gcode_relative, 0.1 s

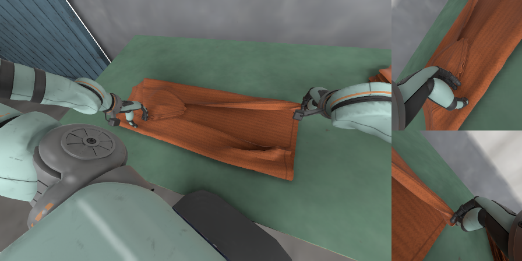R 555 -3 61, 12 4 -99, 93 35 12, 0, tips 13 51 96, 17 41 101, 4 44 97. L 244 451 29, -20 -1 -98, -98 -6 20, 30, tips 13 -18 104, 18 -61 105, 3 -61 105. Base. Head 38 50. Camera 165 49 466, 32 40 -86, 60 -79 -14

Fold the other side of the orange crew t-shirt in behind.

T1 G91 G1 X0.9 Y-0.9 Z2.9 A-0.1 B0.5 C0.2 S80.6
T1 M100 (thumb) -0.5 -3.0 -1.0
T1 M100 (index) -1.0 4.5 -2.0
T1 M100 (middle) 1.0 4.2 -1.5
T2 G91 G1 X-2.5 Y-0.7 Z0.2 A0.0 B0.0 C0.0 S30.3
